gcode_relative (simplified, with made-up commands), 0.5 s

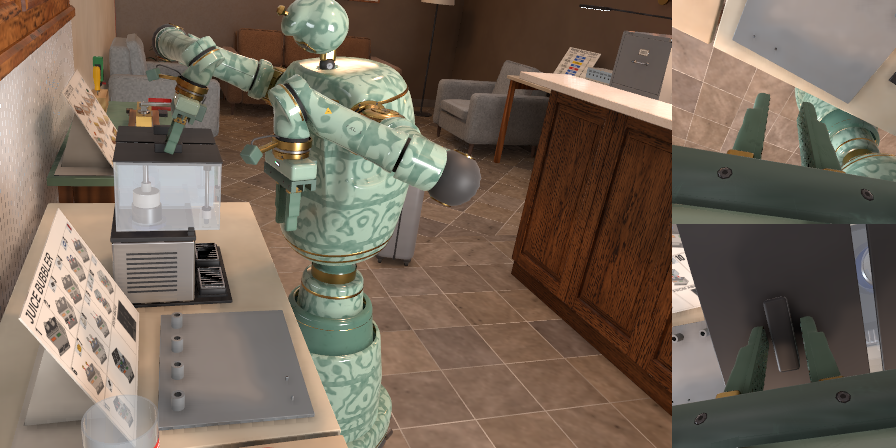R 445 -41 370, 32 -8 -94, -25 -97 0, 30. L 358 381 349, -1 0 -100, 0 -100 0, 26. Base. Camera 815 1262 762, -50 -78 -38, -86 50 10

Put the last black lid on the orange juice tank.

T1 G91 G1 X-0.1 Y-0.4 Z20.9
T2 G91 G1 X0.5 Y0.3 Z-0.6 A0.0 B0.0 C0.0 S66.5
